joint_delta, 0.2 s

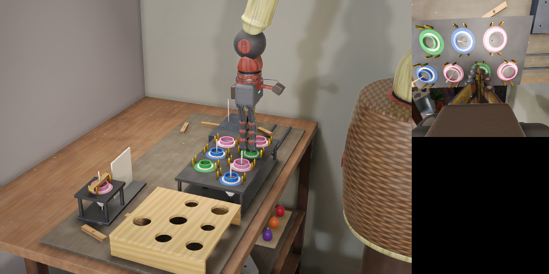R joints 2 15 49 100 -1 17 -1, 458 -13 113, -3 0 -100, 0 -100 0, 1. Torso joints 419. Base. Camera 89 1158 687, 36 -84 -41, -92 -39 0

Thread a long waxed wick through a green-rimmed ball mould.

R501501501499501498499499 B500500500
